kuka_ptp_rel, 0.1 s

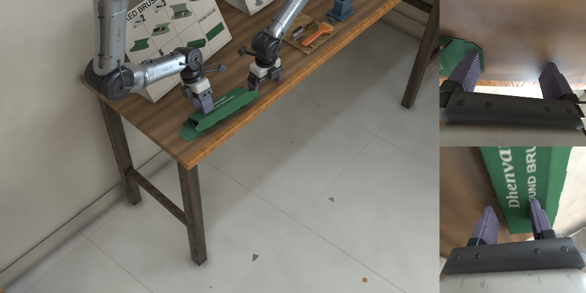R joints 1 20 -104 88 -26 -74 18, 31 -44 54, 37 2 -93, 93 5 37, 50. L joints -5 38 -82 91 0 -53 -94, 44 206 15, 0 1 -100, -4 100 1, 93. Torso joints 667. Base. Camera 1086 -693 1378, -52 35 -78, 59 81 -3

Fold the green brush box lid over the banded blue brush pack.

R: PTP_REL {A1 0.05, A2 -0.24, A3 0.14, A4 -0.80, A5 0.07, A6 0.60, A7 0.11}
R: GRIP(49.8)
L: GRIP(94.0)
